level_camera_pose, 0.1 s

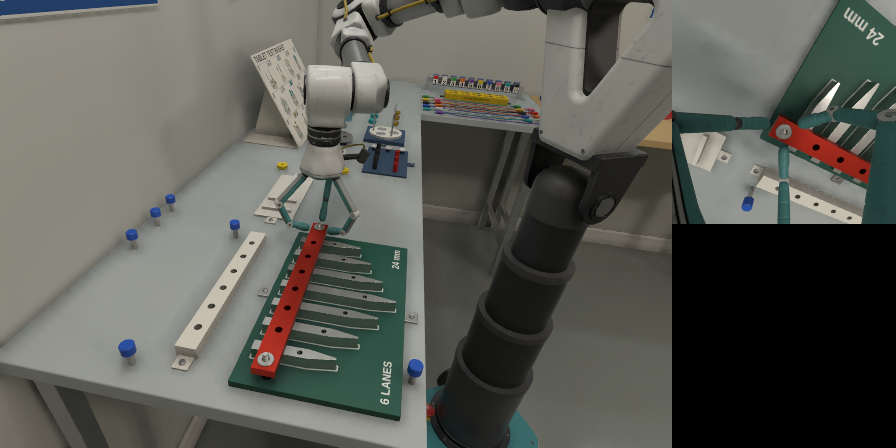R -5 450 657, 0 100 -1, -18 -1 -98, 42, tips 0 -28 168, 24 13 167, -24 13 168. Base. Camera 473, 4 54 84, 100 -7 0
R499613414500600499482499402042t500500500i500500500m500500500 B500500500

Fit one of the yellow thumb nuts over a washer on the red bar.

R498612415500600499482499402042i500501500
